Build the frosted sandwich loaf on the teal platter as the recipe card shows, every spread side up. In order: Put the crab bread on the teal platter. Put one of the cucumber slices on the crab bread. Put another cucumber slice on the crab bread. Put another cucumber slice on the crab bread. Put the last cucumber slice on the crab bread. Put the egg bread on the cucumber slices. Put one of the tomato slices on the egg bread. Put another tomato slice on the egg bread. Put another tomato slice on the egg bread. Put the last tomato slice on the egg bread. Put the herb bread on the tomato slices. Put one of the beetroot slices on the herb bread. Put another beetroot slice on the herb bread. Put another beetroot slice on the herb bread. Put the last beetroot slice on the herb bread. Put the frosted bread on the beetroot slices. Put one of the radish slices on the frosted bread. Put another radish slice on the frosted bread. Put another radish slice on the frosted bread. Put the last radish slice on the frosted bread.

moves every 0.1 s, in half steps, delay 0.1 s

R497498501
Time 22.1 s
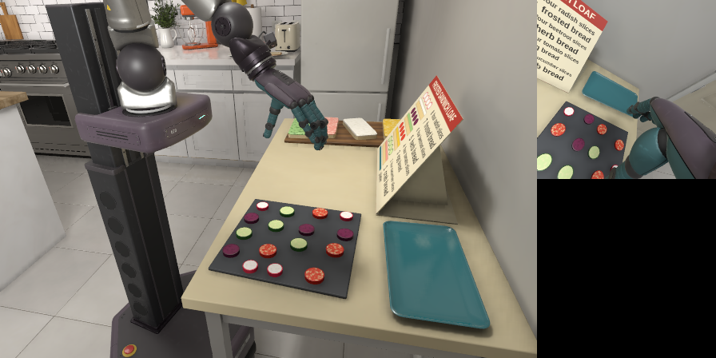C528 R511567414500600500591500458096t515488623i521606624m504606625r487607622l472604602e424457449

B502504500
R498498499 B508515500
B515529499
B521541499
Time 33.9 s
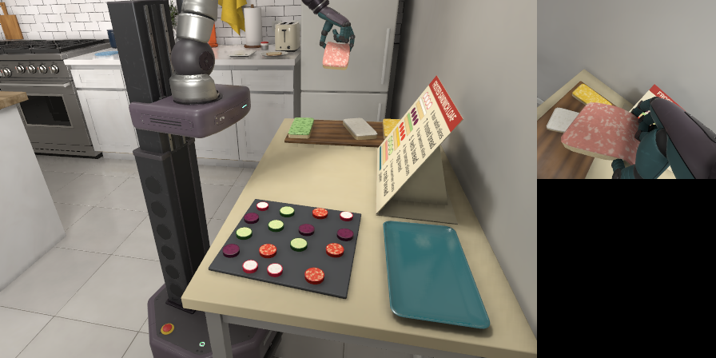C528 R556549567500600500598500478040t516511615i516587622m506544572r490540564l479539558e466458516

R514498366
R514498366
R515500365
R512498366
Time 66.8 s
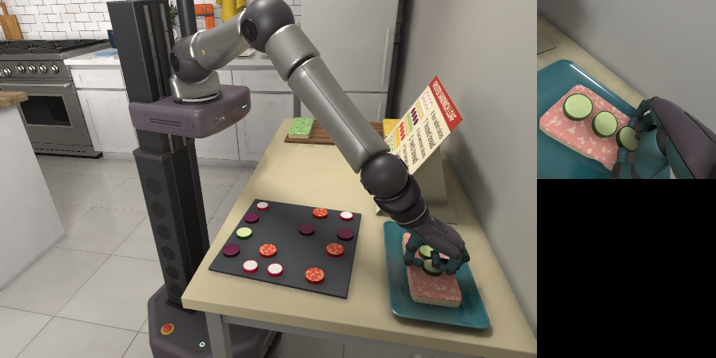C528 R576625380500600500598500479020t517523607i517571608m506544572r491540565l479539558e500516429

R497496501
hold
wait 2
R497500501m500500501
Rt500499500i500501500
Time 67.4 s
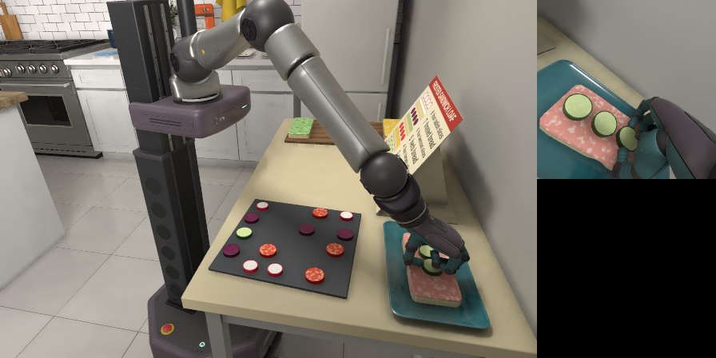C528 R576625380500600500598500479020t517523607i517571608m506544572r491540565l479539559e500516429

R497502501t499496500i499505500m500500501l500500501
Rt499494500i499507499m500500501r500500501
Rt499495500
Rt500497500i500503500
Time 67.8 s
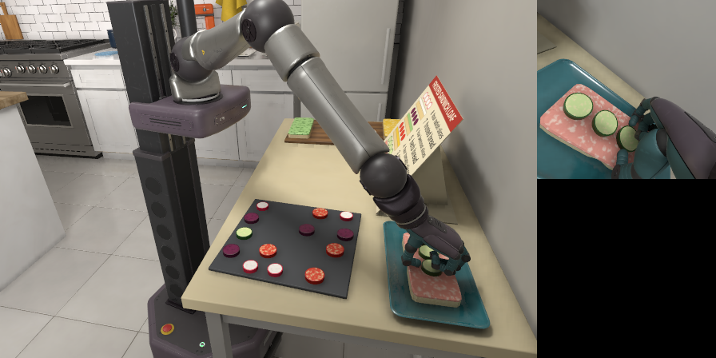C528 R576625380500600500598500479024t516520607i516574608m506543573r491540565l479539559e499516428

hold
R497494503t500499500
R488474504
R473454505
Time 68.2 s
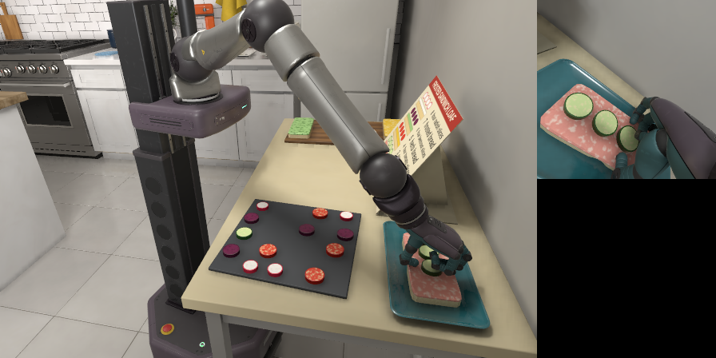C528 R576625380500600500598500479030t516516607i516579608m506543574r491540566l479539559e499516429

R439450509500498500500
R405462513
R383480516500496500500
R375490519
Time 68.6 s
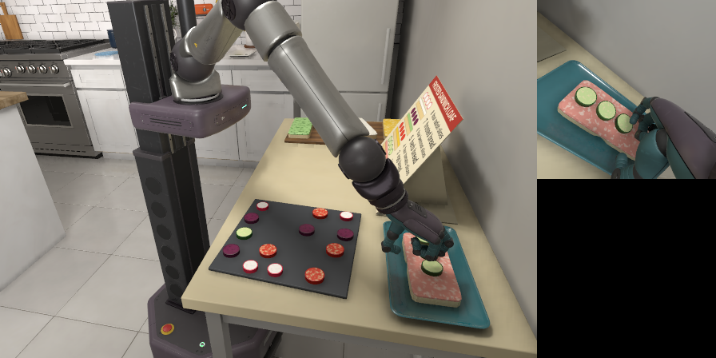C528 R564617381500600499598500480031t516515607i516579608m506543574r491540566l479539559e491506427

R374498523502496501500
R375500525502494501500e397468478
R375502530e398474483
R378502535500494500500
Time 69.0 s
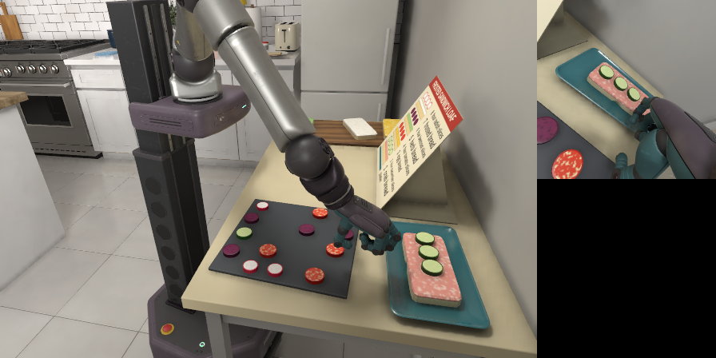C528 R541617385500600499598500483031t516515607i516579608m506543574r491540566l479539559e472498422

R379502542502494501500
R382502547502494501500
R384502552502494501500
R386502558500494500500
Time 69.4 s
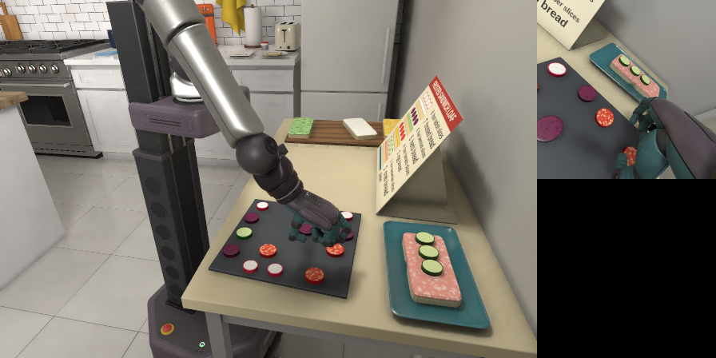C528 R520618393500600500599500486031t516515607i516579608m506543574r491540566l479539559e451494420

R389500563500494500500
R391502568
R396504572502496501500
R401506570502496501500
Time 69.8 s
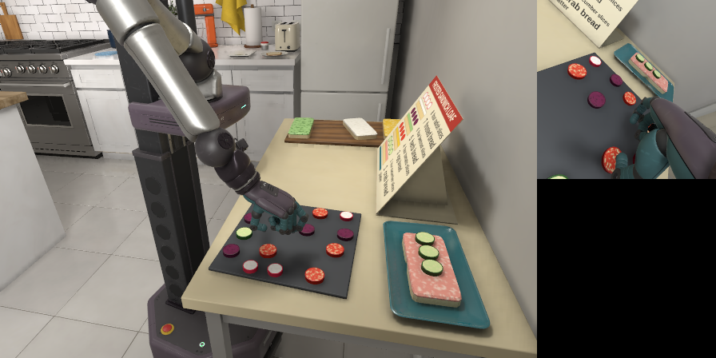C528 R500618404500600499599500489031t516515607i516579608m506543574r491540566l479539559e429493423

R414508564
R429514552500498500500e433506526
R449518539500498500500e451514516
R467520526
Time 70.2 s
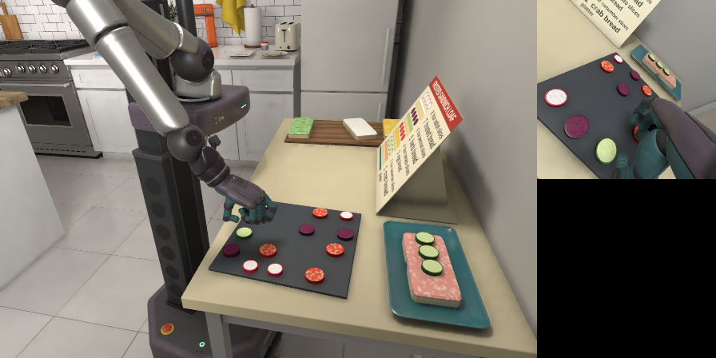C528 R484620415500600500600500491031t516515607i516579608m506543574r491540566l479539559e413494429

R484516513
R493508506
hold
hold
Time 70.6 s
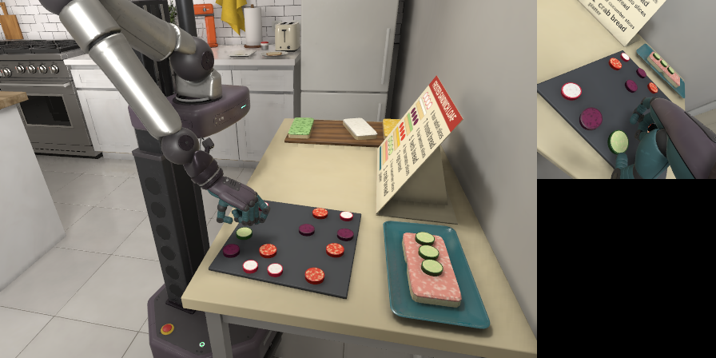C528 R481622417500600500600500491031t516515607i516579608m506543574r491540566l479539559e408497430

hold
hold
hold
R501500503
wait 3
R501522503
R501542503
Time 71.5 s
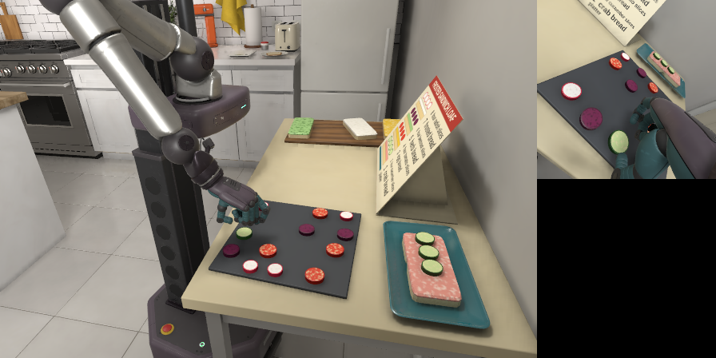C528 R481623417500600500600500491031t516515607i516579608m506543574r491540566l479539559e408497430

R501546503
R500534500
hold
R501506503
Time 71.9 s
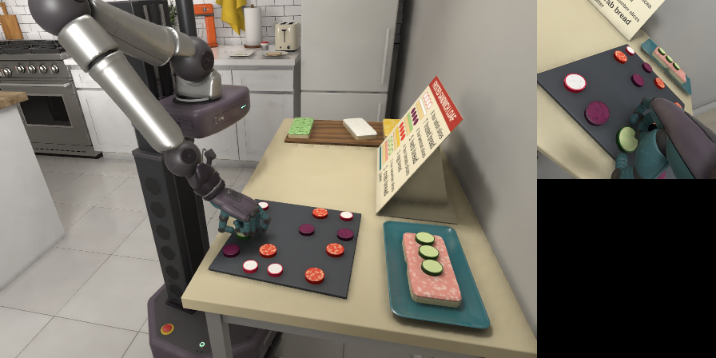C528 R482630417500600500600500491031t516515607i516579608m506543574r491540566l479539559e405505426

hold
hold
Rt500504499i500495500
Rt500505499
Rt501505500i501495500
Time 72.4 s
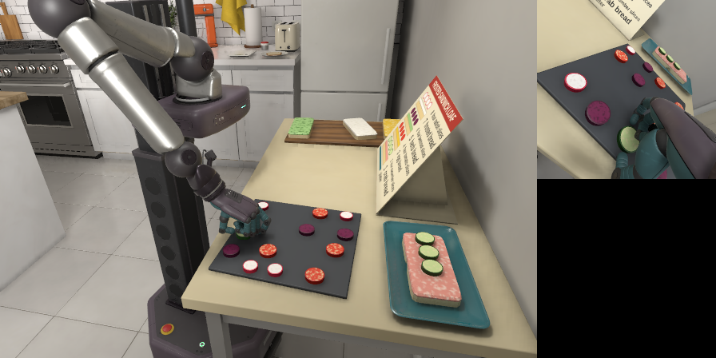C528 R482630417500600500600500491027t516517607i516576608m506543574r491540566l479539559e405506426

Rt500501500i500499500
Rt500501500i500499500m500500498r500500499l500500499
Ri500499500m500500497r499500497l500500498
Rm500500497l501500497
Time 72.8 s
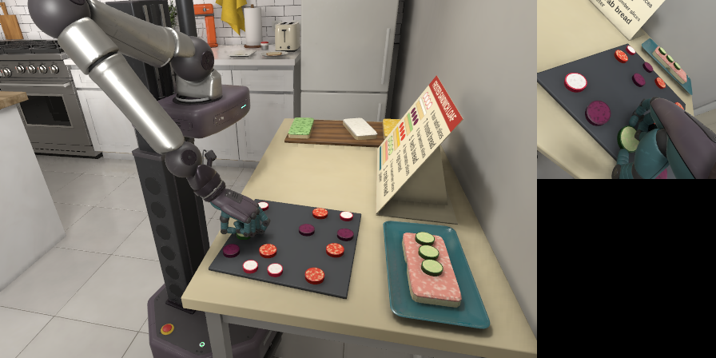C528 R482630417500600500600500491023t516520606i516573607m506544574r491540566l478539559e405506426

Ri500498500m500500498r500500497
Rt500502500m500500498
Ri500498500l500501499
Rt501502500r500501499
Ri500498500
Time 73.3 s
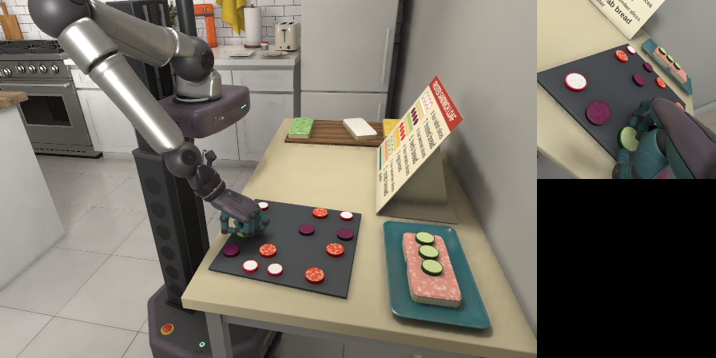C528 R482630417500600500600500491021t516522606i517572608m506544570r490540562l479540556e405506426

hold
Rt500502499
R500496500
R502478501
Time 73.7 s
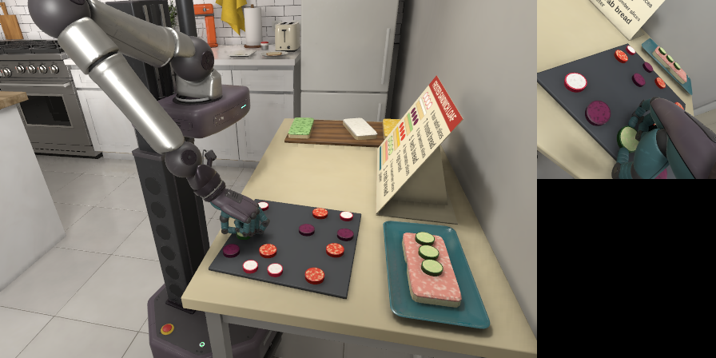C528 R482630417500600500600500491020t517522606i517571608m506544569r490541561l479540556e405506426

R508458497t500501500
R534442485m500500501r500500501l500499501
R563440470
R589452457500502500500m500500502r500499502
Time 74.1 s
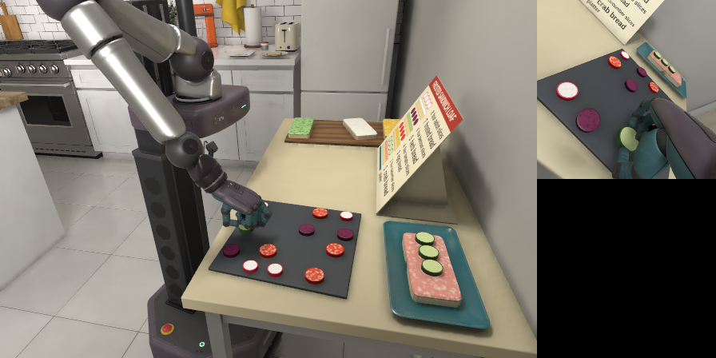C528 R483624416500600500600500491020t517522606i517571608m506544570r490541562l479540556e409499428

R603468449500504500500l501500501
R610482445500504500500
R611490444500504500500m500500501r500500501l500500501
R611494444500506500500e618498481
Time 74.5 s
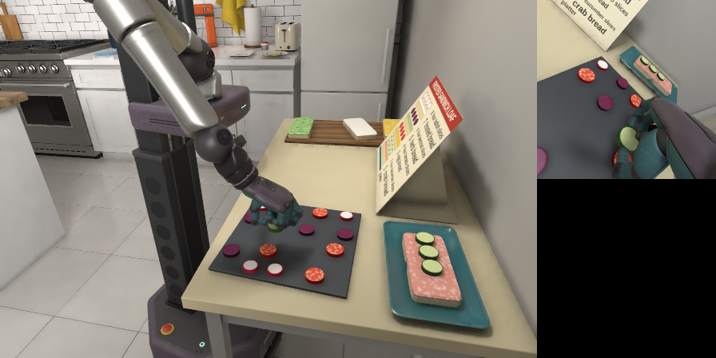C528 R503617406500600500599500489020t517523606i517571608m506544571r490540564l479539557e427493424

R611494444498506499500l500500501e620500488
R613492444498506499500m500500501e619504496
R610492445498506499500e615510501
R610492445r500500501e615514507
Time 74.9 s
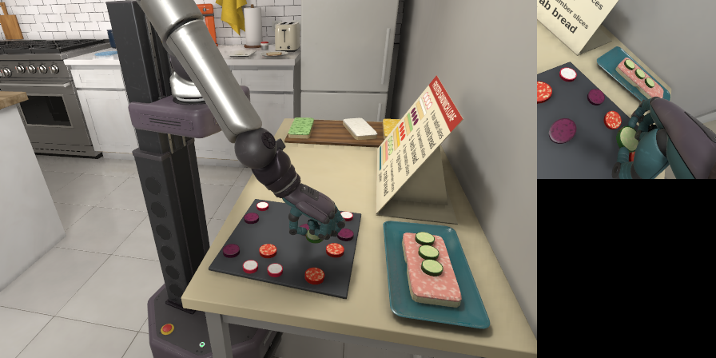C528 R524617395499600500599501486020t517523606i517571608m506543573r490540564l479539558e450492421

R610492445498506499500
R611492444498506499500
R609494443498506499500
R609496445498504499500
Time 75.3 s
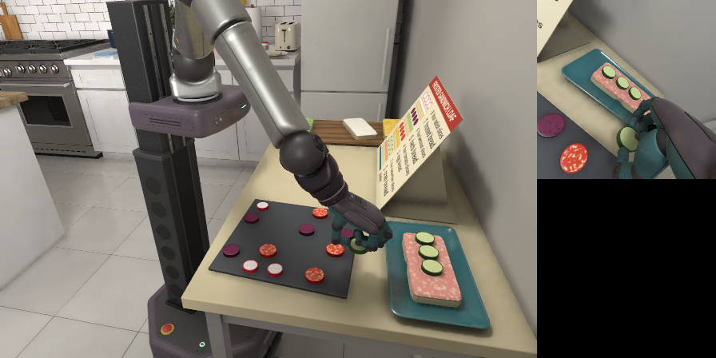C528 R544616385499600500598501482020t517523606i517571608m506543573r490540565l479539558e471496423

R609498445498504499500
R608502447498504499500
R600510450
R581526460
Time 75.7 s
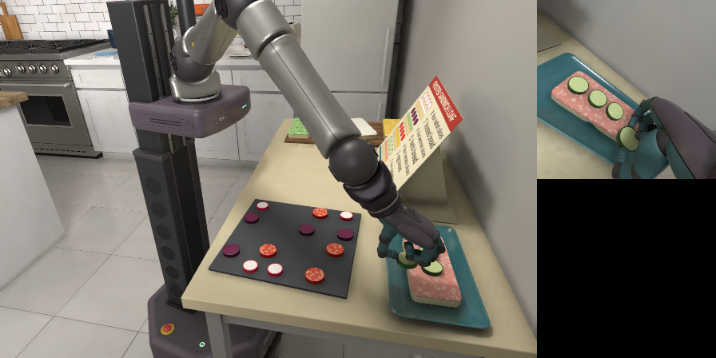C528 R564616374499600500598501480020t517523606i517571608m506543573r490540565l479539558e489505426

R557540473
R530544483499502497500
R511536493
R501522498
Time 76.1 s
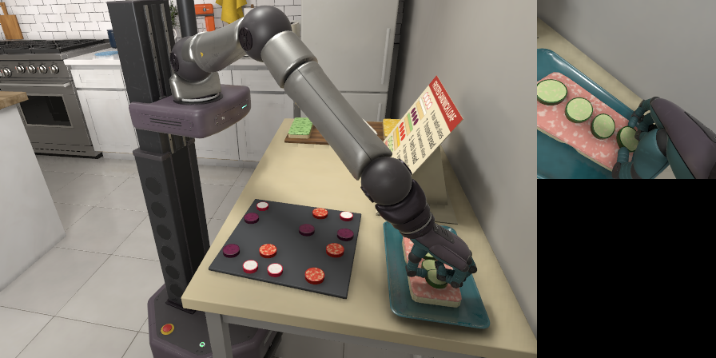C528 R574623369500600500598501479020t517523606i517571608m506543573r490540565l479539558e498520426

hold
hold
hold
hold
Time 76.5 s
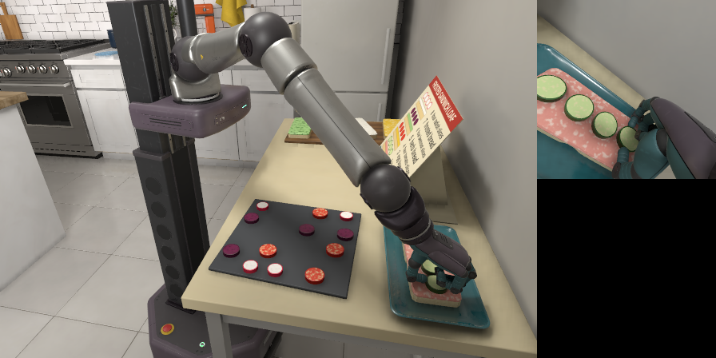C528 R574625369500600500598500479020t517523606i517571608m506543573r490540565l479539558e498522425

hold
hold
R497496503
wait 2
R497498501
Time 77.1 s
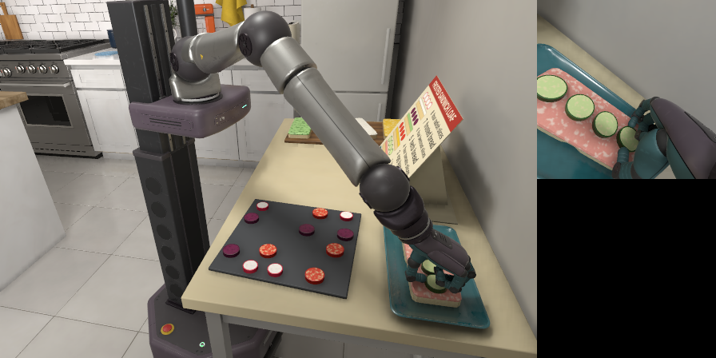C528 R574625369500600500598500479020t517523606i517571608m506543573r490540565l479539558e498522425

hold
hold
Rt500499500i500500499
R499500502t500497501i500503500m500500501l500500501
Rt499494501i499506500r500500501
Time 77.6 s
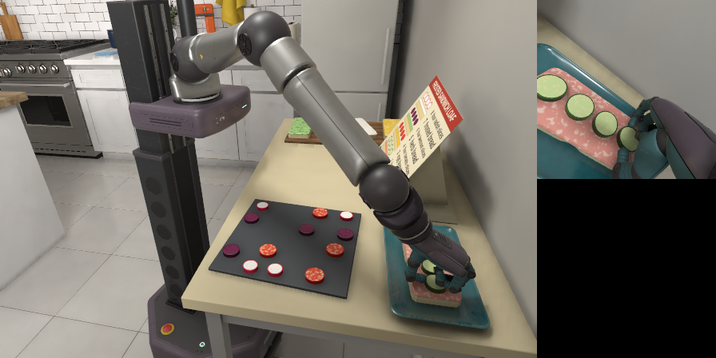C528 R574625369500600500598500479020t517522606i517571608m506543573r490540565l479539558e498522425

Rt499494500i499506500m500500501
R497494501
R497486501
R497470501
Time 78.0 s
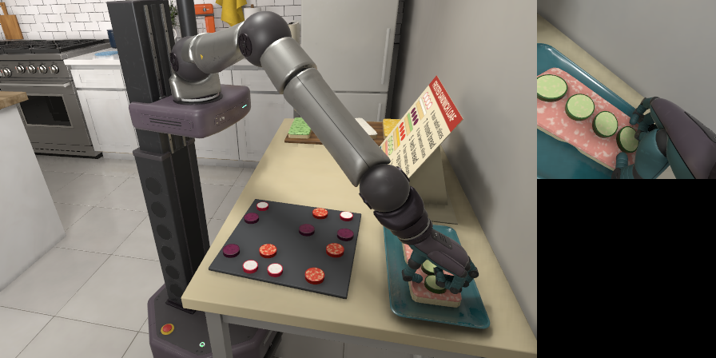C528 R574625369500600500598500479030t516516607i516578608m506543574r490540566l478539559e498522425

R499458502
R499466502
R499482502
hold
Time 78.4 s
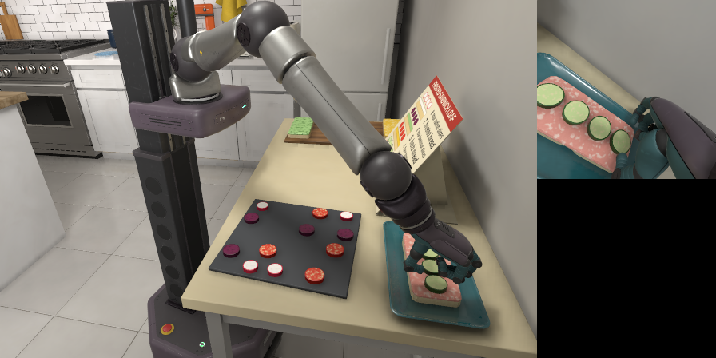C528 R574619369500600500598500479030t516516607i516578608m506543574r490540566l478539559e497518426

hold
hold
R497468503t499496505i499505508e508480514
R499434504t500492512i499515517e505458521
R498396506t500482516i500521515e498434527
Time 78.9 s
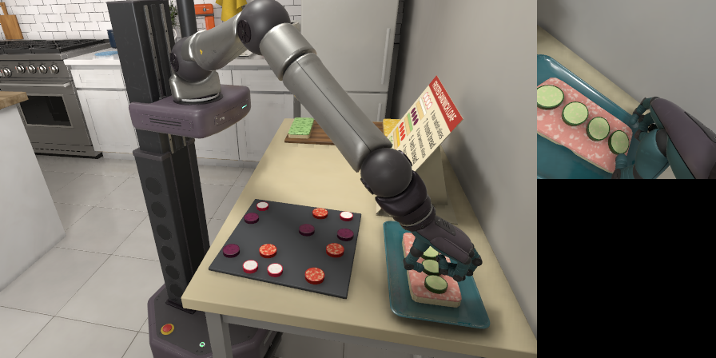C528 R574616369500600500598500479034t515513610i515582613m506543574r490540566l478539559e498517427

R497378507t500479511
R496366511t502485505
R496364516t500494501i500503500
R495366524t499498500
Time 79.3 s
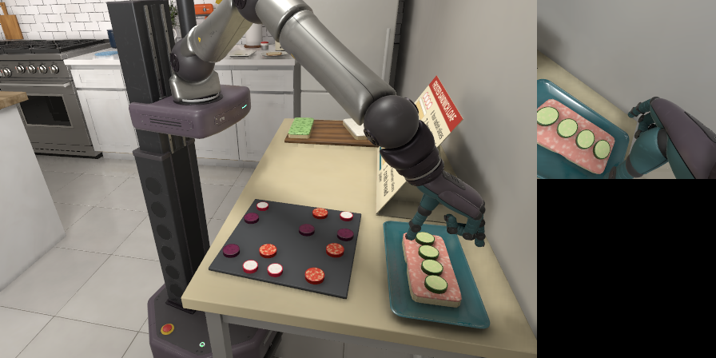C528 R574598370500600500598499479065t516492624i515601625m506543574r490540566l478539559e496503432

R494368532
R492374550
R490386567
R485414591
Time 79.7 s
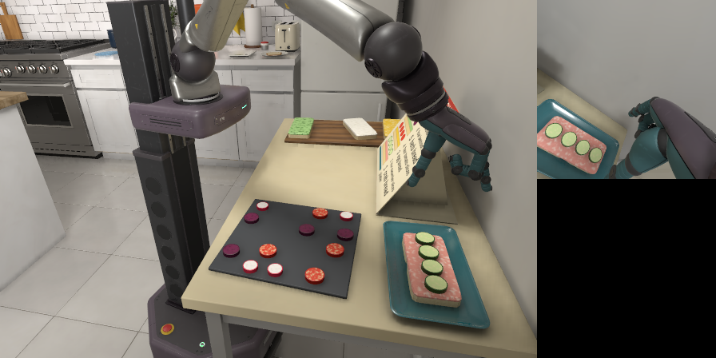C528 R573571377500600500598500479068t515490624i515603625m506543574r490540566l478539559e493488441

R482444611
R481474625
R482490632
R485498635
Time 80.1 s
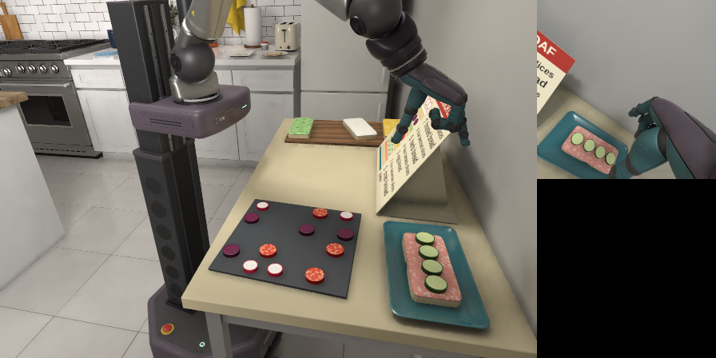C528 R570562397500600499598499479068t515490624i515603625m506543574r490540566l478539559e487474455

R487498636
R491498638e479460578
R493498636
R498498636502502501500
